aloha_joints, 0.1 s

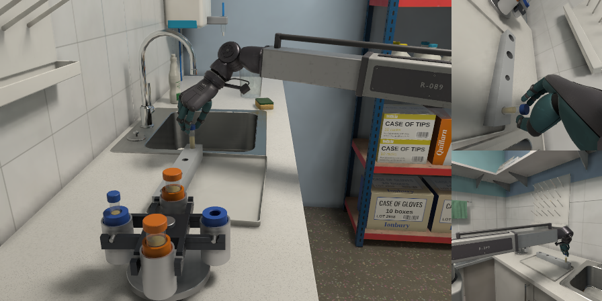R joints 25 93 233 33 -66 -87, 813 -254 117, 27 -24 -93, 66 75 0, 29, tips 15 26 122, 24 70 123, 7 69 123, -8 31 78, -18 32 70. Torso joints 680. Base. Camera 691 819 465, 2 -93 -37, -100 -2 0
[0.435, 1.624, 0.233, 0.576, -1.153, -1.524, 0.31, 0.015, 0.026, 0.122, 0.024, 0.070, 0.123, 0.007, 0.069, 0.123, -0.008, 0.031, 0.078, -0.018, 0.032, 0.070, 0.680, 0.000, 0.000, 0.000]

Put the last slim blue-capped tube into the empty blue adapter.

[0.435, 1.620, 0.233, 0.577, -1.150, -1.526, 0.31, 0.015, 0.026, 0.122, 0.024, 0.069, 0.123, 0.006, 0.069, 0.123, -0.008, 0.031, 0.077, -0.018, 0.032, 0.070, 0.681, 0.000, 0.000, 0.000]
